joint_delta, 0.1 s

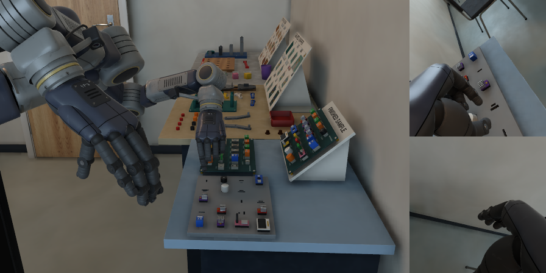R joints -46 100 52 127 -88 -97 -62, 369 -291 1099, 0 0 -100, 94 -34 0, 96, tips 15 -12 123, 21 106 124, 4 106 125, -13 107 122, -28 104 102. L joints 64 54 -71 93 90 -91 -64, 425 213 878, 0 -4 -100, -5 100 -4, 11, tips 15 -29 124, 15 -65 126, 6 -44 74, -10 -40 66, -21 -39 60. Torso joints 541. Base. Camera 546 -759 1355, -11 92 -38, 99 11 -3

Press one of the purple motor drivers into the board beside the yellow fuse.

R500500499500500500500500 L450479491525466537557501t500501501i500501500m500500500r500500500l500500500 B500500500
